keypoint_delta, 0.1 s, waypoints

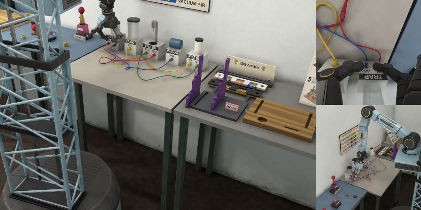R -254 754 1948, 1 98 20, -91 -7 41, 20, tips 0 -23 158, 30 124 157, 0 21 160, -30 124 157. Camera 830, 1 52 86, 100 -3 0

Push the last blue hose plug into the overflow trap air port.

R458457426529478554537480551t500500500i500500500m500500500r500500500
